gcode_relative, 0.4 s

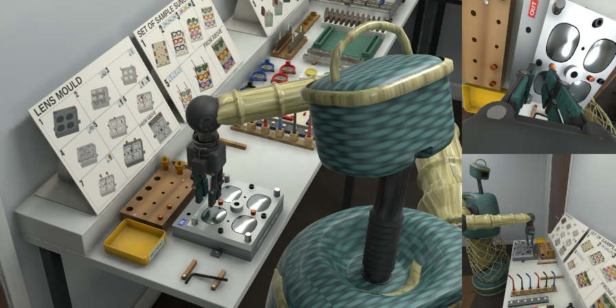R 712 -42 98, -1 0 -100, -79 -61 1, 22. Base. Camera -404 477 1115, 72 -37 -59, -47 -88 -1

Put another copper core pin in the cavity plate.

G91 G1 X52.2 Y61.1 Z-4.9
